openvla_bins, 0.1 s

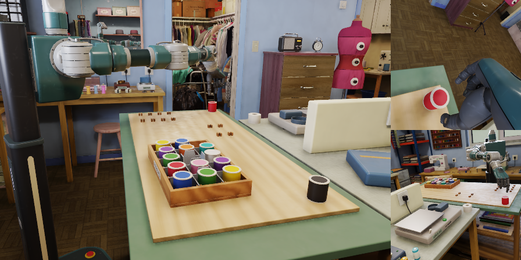R 91 -197 1534, -3 96 27, 50 -23 84, 39, tips 15 9 124, 15 84 125, 7 43 74, -10 40 66, -22 39 60. Base. Camera 369, 1 -96 -29

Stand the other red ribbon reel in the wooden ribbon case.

129 131 131 129 129 129 105 128 128 128 128 128 128 128 128 128 128 128 128 128 128 128 128 128 128
